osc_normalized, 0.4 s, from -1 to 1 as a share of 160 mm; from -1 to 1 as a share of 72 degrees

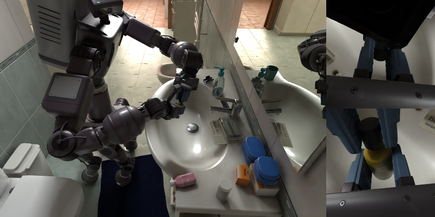R 549 -316 938, 57 64 -51, 77 -63 6, 31. L 561 -296 984, -20 -34 -92, -79 61 -5, 20. Camera 517 -1034 1557, -4 75 -65, 100 5 -1

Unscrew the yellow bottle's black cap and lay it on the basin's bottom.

[0.000, 0.000, 0.000, 0.000, 0.003, 0.003, 0.97, -0.001, -0.003, 0.005, 0.082, 0.130, 0.362, 1.00]
